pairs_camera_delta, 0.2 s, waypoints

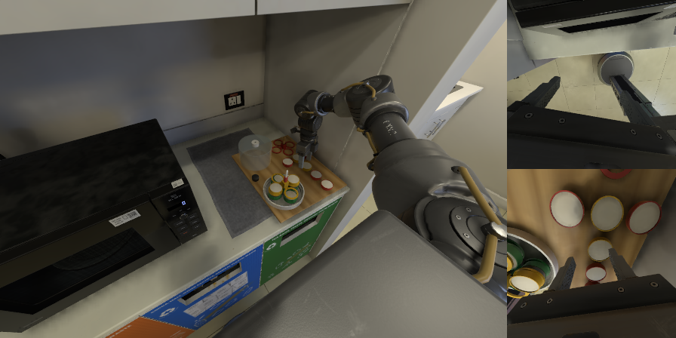R 243 -35 863, 9 75 66, 66 -54 53, 62. L -439 188 194, 0 69 72, 98 -15 14, 110. Base. Head -32 46. Camera 1583, 0 -69 -72

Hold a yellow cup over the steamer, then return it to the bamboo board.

R: position x=+16 y=-3 z=+10 rotation rx=+0.5 ry=+3.1 rz=+2.5 | L: position x=+0 y=+0 z=+0 | base forward=+0 left=+0 turn_left=+0.0
